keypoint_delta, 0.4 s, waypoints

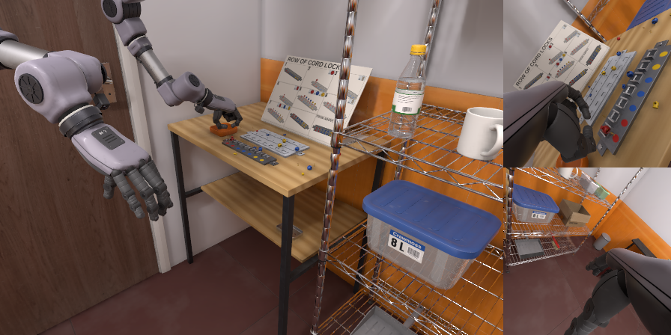R -205 303 478, 0 100 0, 94 0 -35, 96, tips 15 -12 123, 26 105 124, 5 106 125, -16 106 122, -40 102 103. L -85 408 1122, 11 95 28, -94 19 -30, 3, tips 16 -34 109, 22 -59 110, 5 -43 74, -11 -40 66, -27 -38 60. Base. Camera 1273, 0 45 89, 100 1 0

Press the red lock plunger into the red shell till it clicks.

R499500499502501502502500502t500500500i500500500 L508513527476507432477514451t500500500i500500500m500500500r500500500l500500500 B500500500
